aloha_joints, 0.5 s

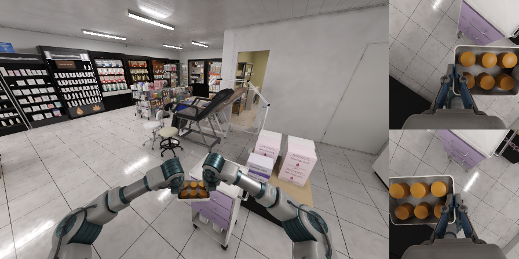R joints 108 22 -75 86 -97 102 62, 578 -67 1112, 33 0 -94, 1 -100 1, 2. L joints 106 24 -74 92 -102 101 66, 574 80 1111, 41 0 -91, 1 -100 0, 2. Torso joints 300. Base. Head 0 25. Camera 136 4 1635, 90 0 -43, 0 -100 0
[1.851, 0.425, -1.287, 1.608, -1.776, 1.765, 1.146, 0.03, 1.882, 0.377, -1.317, 1.493, -1.692, 1.774, 1.076, 0.03, 0.300, 0.000, 0.000, 0.000, -0.001, 0.437]

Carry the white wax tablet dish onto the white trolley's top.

[1.853, 0.422, -1.290, 1.613, -1.779, 1.770, 1.148, 0.00, 1.881, 0.385, -1.316, 1.502, -1.693, 1.775, 1.082, 0.00, 0.300, 0.031, 0.015, 0.000, 0.000, 0.438]
